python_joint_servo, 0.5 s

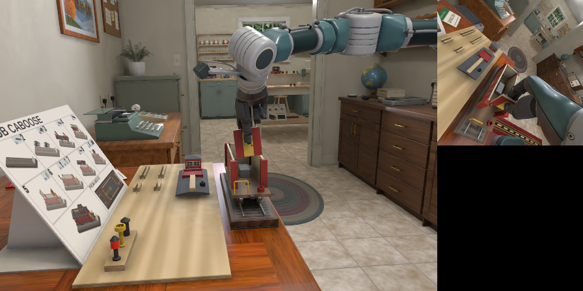R joints 92 21 -105 42 72 -108 121, 662 -290 195, -9 0 -100, -26 -96 3, 0, tips 14 40 125, 24 53 126, 6 54 125, -10 41 59, -20 38 54. Torso joints 672. Base. Camera 947 420 358, -28 -93 -23, -96 29 -3
arm.servo_j([1.611, 0.373, -1.830, 0.736, 1.258, -1.881, 2.108])
arm.gripper.move(0.000)
arm.move_thumb(0.014, 0.040, 0.125)
arm.move_index(0.024, 0.053, 0.126)
arm.move_middle(0.006, 0.054, 0.125)
arm.move_ring(-0.010, 0.041, 0.059)
arm.move_little(-0.020, 0.038, 0.054)
torso.move(0.672)
base.move(0.000, 0.000, 0.000)

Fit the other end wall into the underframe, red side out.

arm.servo_j([1.598, 0.361, -1.830, 0.719, 1.253, -1.876, 2.117])
arm.move_thumb(0.019, 0.069, 0.111)
arm.move_index(0.020, 0.038, 0.119)
arm.move_middle(0.005, 0.042, 0.119)
arm.move_ring(-0.010, 0.041, 0.058)
arm.move_little(-0.019, 0.038, 0.054)
